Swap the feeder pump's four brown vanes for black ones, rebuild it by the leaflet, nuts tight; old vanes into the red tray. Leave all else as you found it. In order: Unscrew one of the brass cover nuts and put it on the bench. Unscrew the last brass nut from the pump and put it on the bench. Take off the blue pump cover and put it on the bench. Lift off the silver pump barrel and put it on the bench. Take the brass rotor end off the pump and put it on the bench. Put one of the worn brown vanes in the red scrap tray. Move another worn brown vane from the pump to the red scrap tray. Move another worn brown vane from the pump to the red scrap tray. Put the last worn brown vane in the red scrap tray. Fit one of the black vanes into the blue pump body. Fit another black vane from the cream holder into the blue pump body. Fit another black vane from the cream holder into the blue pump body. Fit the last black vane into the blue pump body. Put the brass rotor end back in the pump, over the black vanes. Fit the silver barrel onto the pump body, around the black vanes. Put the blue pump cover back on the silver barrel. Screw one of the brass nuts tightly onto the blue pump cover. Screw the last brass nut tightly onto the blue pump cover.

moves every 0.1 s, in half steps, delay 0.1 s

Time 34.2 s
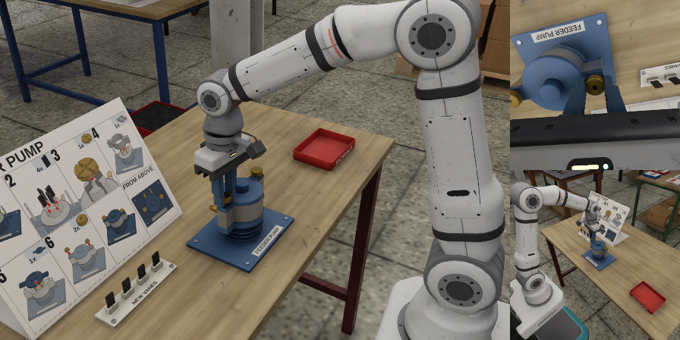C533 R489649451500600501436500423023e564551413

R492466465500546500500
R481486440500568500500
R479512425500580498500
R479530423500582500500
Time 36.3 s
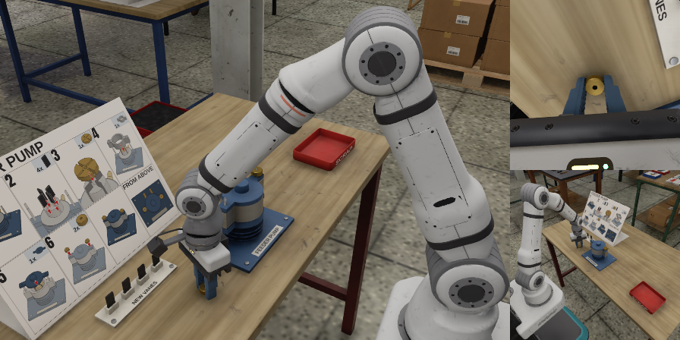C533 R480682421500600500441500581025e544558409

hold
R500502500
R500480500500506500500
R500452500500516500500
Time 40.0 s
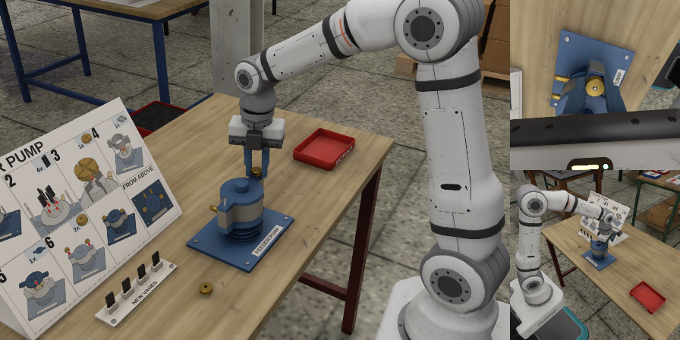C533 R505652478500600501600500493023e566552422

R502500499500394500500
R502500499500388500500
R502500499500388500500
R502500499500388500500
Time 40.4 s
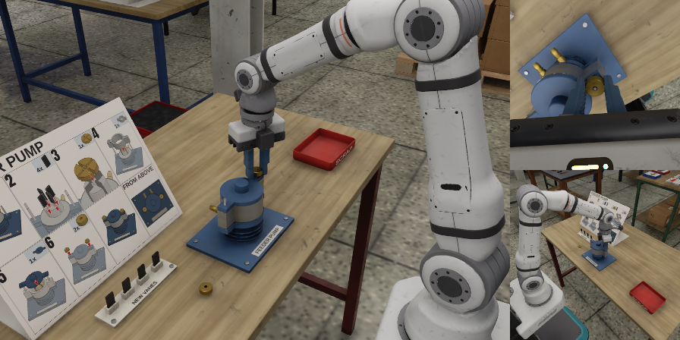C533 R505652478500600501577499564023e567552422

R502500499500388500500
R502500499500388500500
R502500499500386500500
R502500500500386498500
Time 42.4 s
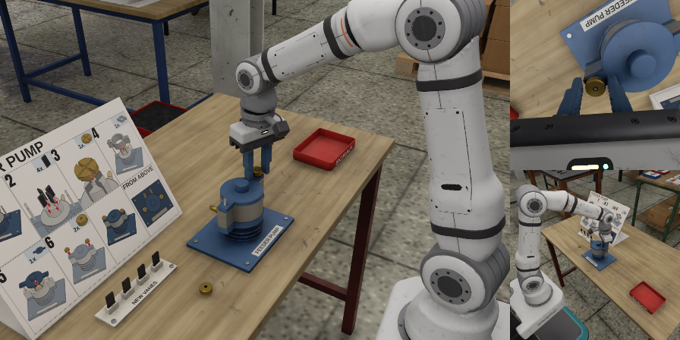C533 R505652478500600501419500442033e567552422

hold
R500500500500546500500
R500500500500592500500
R500500500500616500500
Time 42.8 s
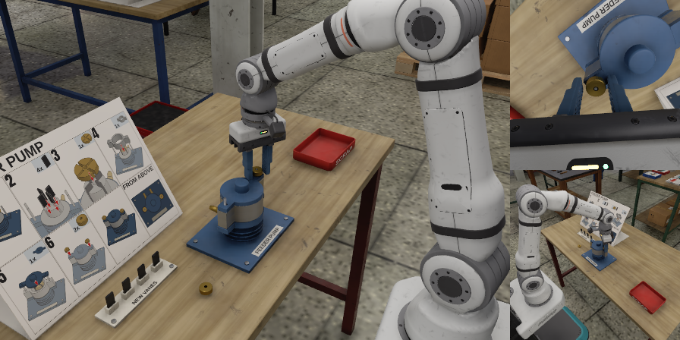C533 R505652478500600501405500469033e567552422

R500500500500618500500
R500500500500618500500
R500500500500618500500
R500500500500618500500
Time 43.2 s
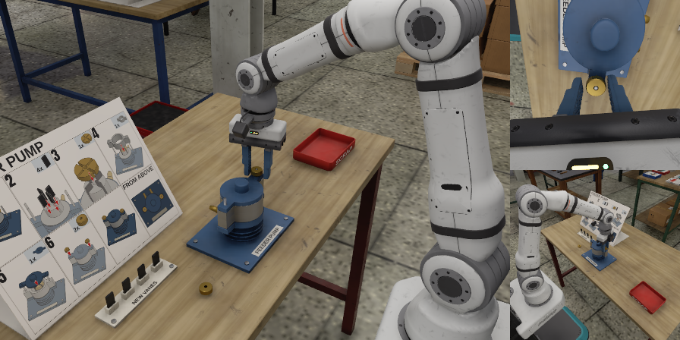C533 R505652478500600501413499550033e567552421

R500500500500618500500
R500500500500618500500
R500500500500618500500
R498498500500618500500
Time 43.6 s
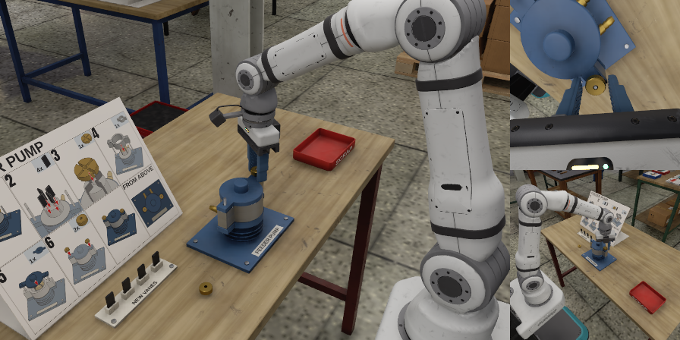C533 R506652478501600501479499598036e567552421

R490500500500618502500
R492502500500618500500
R501500502500618502500
R500500500500618502500
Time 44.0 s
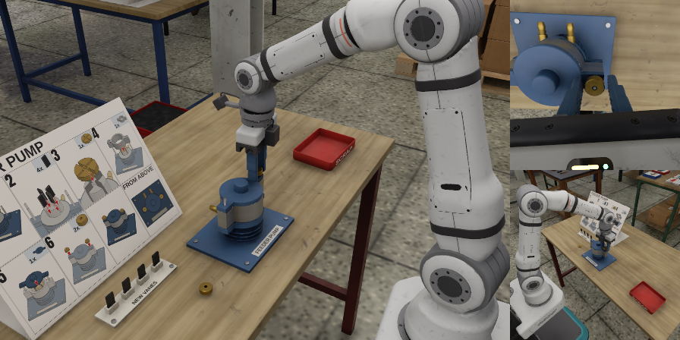C533 R505652478500600501558499581033e566552422

R500500500500618500500
R500500500500618500500
R500500500500618500500
R500500500500618500500
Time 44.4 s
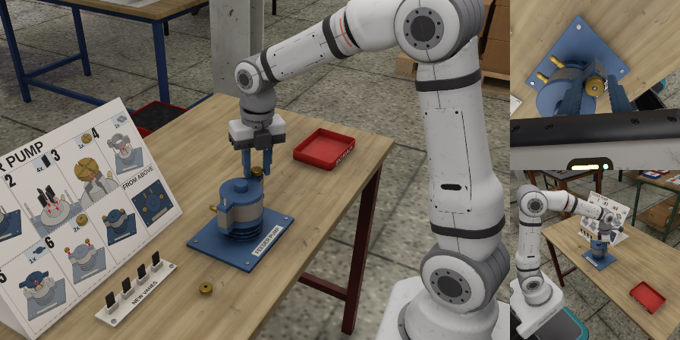C533 R505652478500600501599500511033e566552422

R500500500500618500500
R500500500500618500500
R500500500500618500500
R500500500500618500500
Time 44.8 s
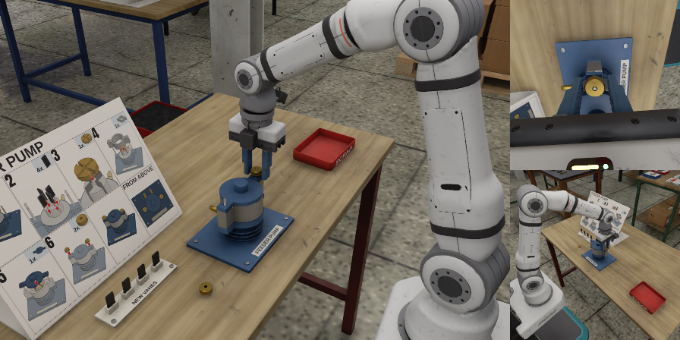C533 R505652478500600500574500433033e566552422

R500500500502618500500
R500500500502618500500
R498498500501618502500
R490500500501618502500
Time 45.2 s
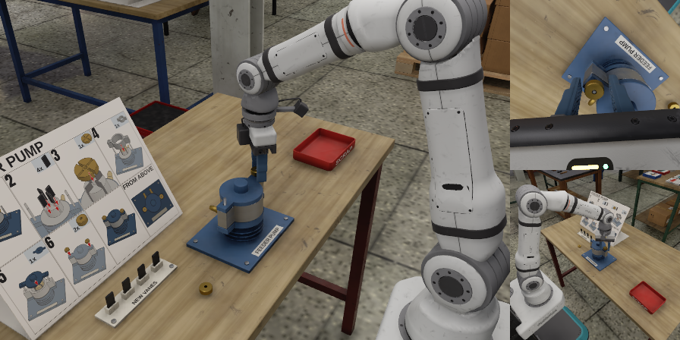C533 R506652478500600501500501400033e567552421

R492502500500610500467
R502500500500572502500
R502500500500530502500
hold
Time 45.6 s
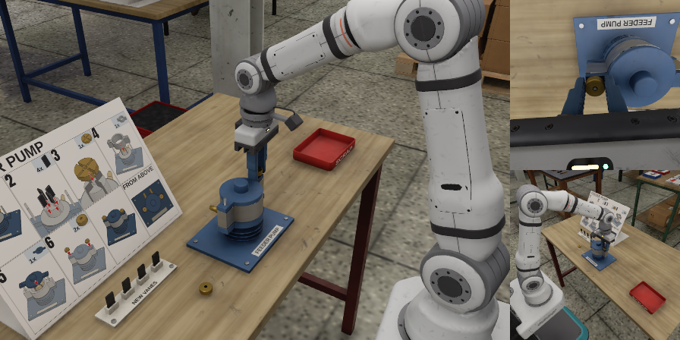C533 R505652478500600501450501414025e567552422

R500500500500492500500
R500500500500454500500
R500500500500410500500
R500500500500386500500
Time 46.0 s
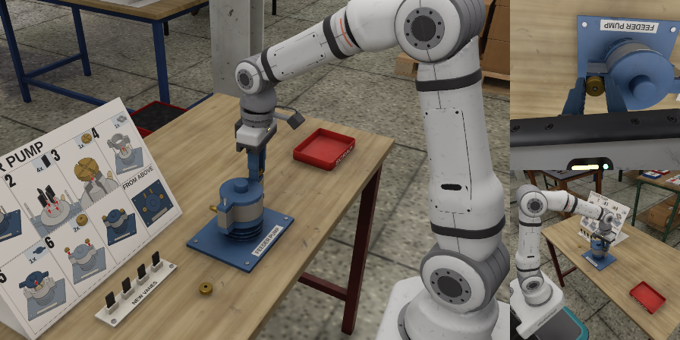C533 R505652478500600501479501402025e567552422

R500500500500382500500
R500500500500384500500
R500500500500384500500
R500500500500382500500
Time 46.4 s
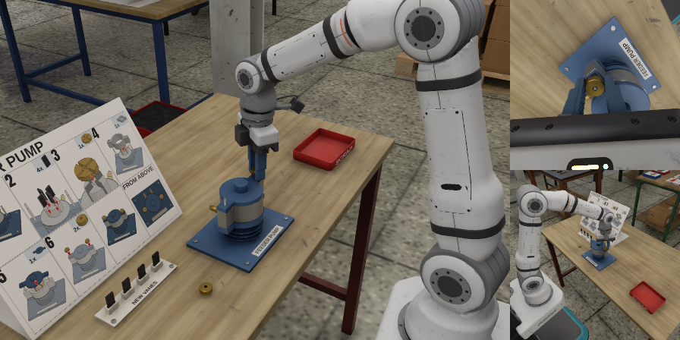C533 R505652478500600501558501418025e567552422

R500500500500382500500
R500500500500382500500
R502500500500382500500
R502500500500382500500
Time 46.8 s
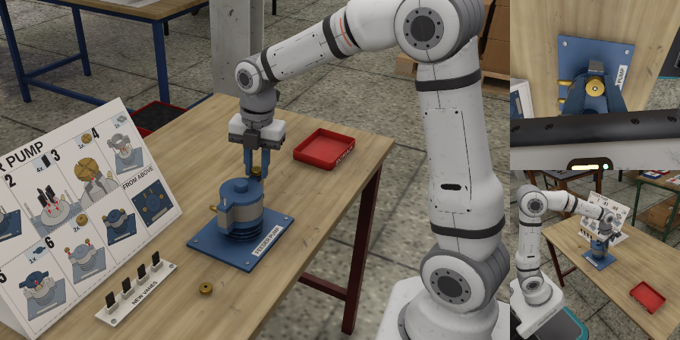C533 R505652478500600500599500488025e566552422

R502500499500382500500
R502500499500382500500
R502500499500382500500
R502500499500382500500
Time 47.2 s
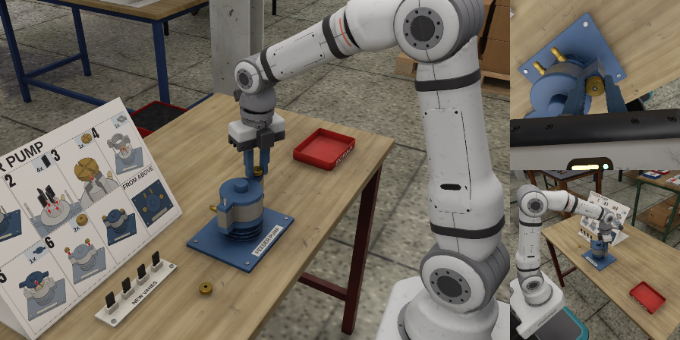C533 R505652478500600501575500566025e566552422

R502502500500382500500
R502502500500382500500
R502502500500382500500
R502502500500382500500
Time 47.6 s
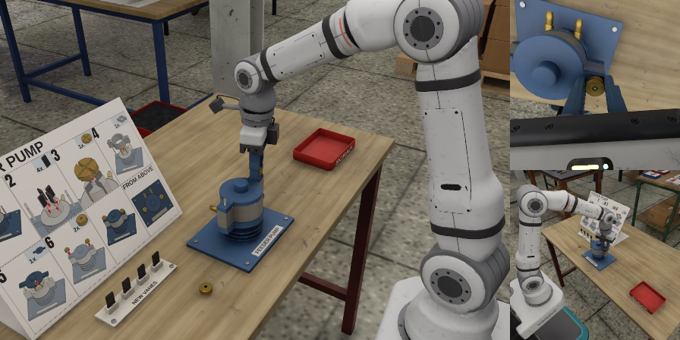C533 R505652478500600501501499600025e566552422

R502502500500382500500
R502502500500382500500
R502502500500382500500
R502502500500382500500
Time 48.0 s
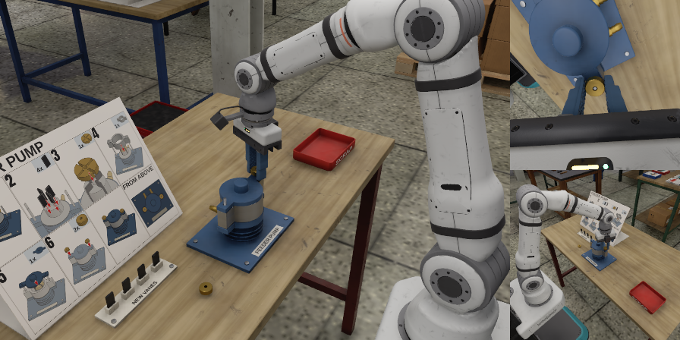C533 R505652478500600501426499568025e566552422

R502502500500382500500
R502502500500382500500
R502502500500382500500
R502502500500382500500
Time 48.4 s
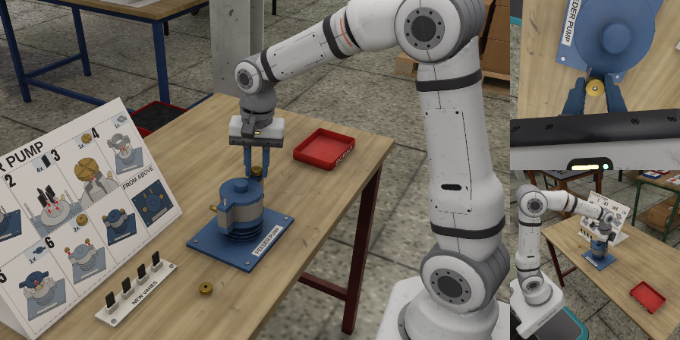C533 R505652478500600501400500491025e567552422

R502502500500390500510
R502502500500430500508
R500502500500472500500
R500500500
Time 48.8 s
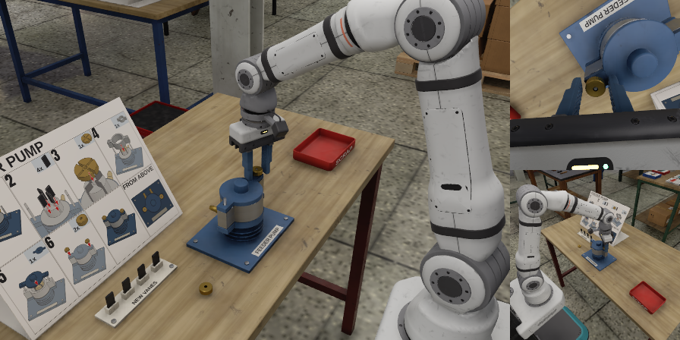C533 R505652478500600501419500442034e567552422

hold
hold
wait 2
R500498502500516500500
R500496502500538500500
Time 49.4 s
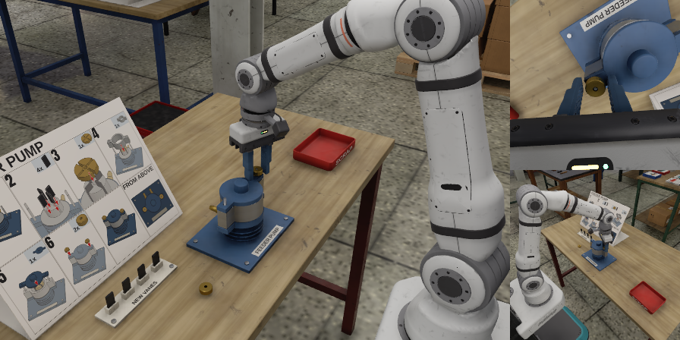C533 R505652478500600501418500443033e567552422

R500496500500570500500
R500498500500596500500
R500500500500610500500
R500500500500614500500
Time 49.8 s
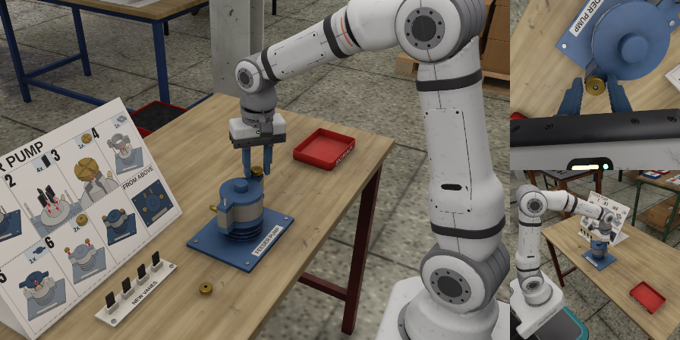C533 R505652478500600501400500493033e567552422

R500500500500616500500
R500500500500616500500
R500500500500614500500
R500500500500614500500
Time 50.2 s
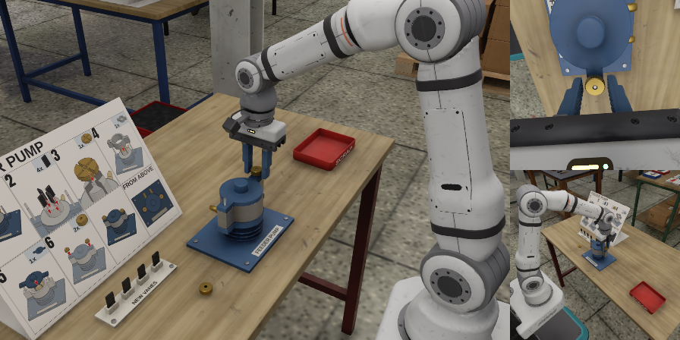C533 R505652478500600501427499568033e567552422

R500498500500614500500
R500500500500616500500
R500500500500616500500
R500500500500614500500
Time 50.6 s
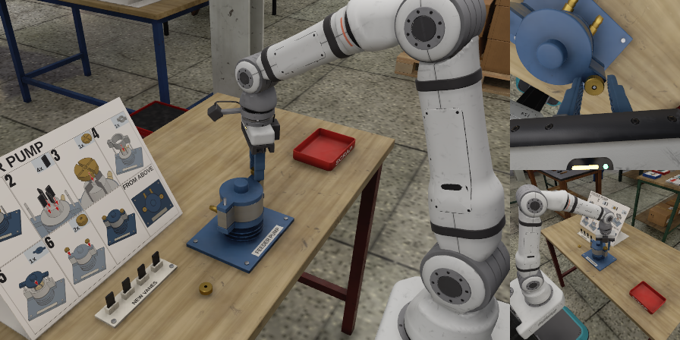C533 R505652478500600501500499600033e567552422

R500500500500614500500
R500500500500614500500
R500500500500614500500
R500498500500614500500
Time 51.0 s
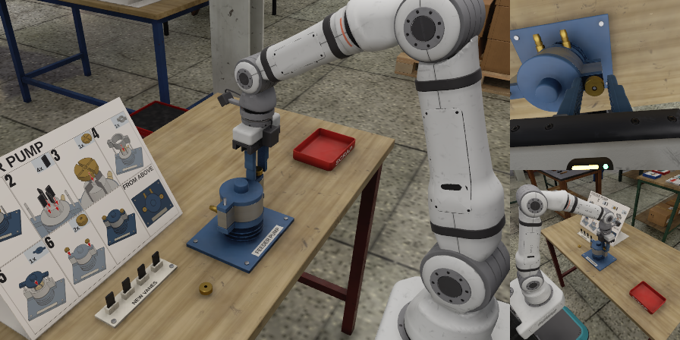C533 R505652478500600501572499569033e566552422

R500498500500616500500
R500500500500616502500
R500500500500614502500
R500500500500614500500
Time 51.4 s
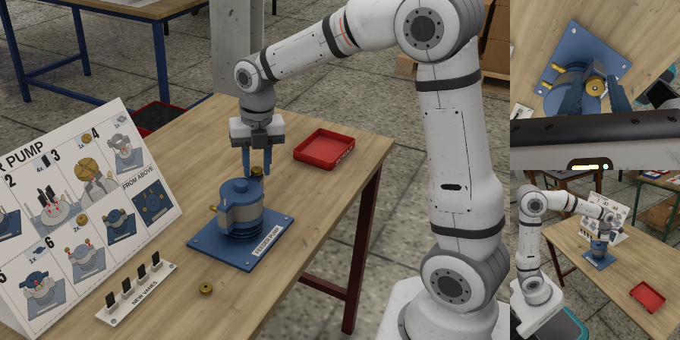C533 R505652478500600501600500494033e566552422

R500500500500614500500
R500500500500616500500
R502500500500616500500
R500498500500614500500
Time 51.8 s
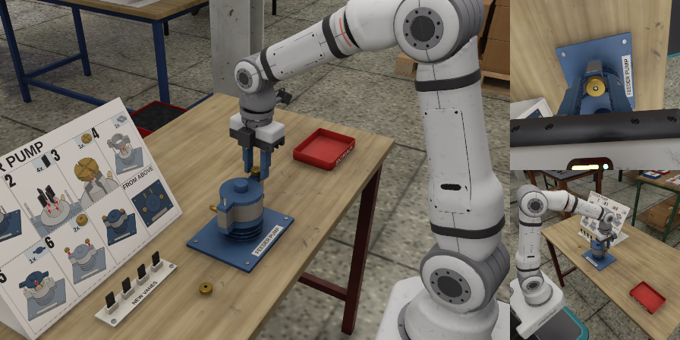C533 R505652478500600501564500423033e566552422

R500500500500614500500
R500500500502614500500
R500500498502616500500
R500498498500608500500
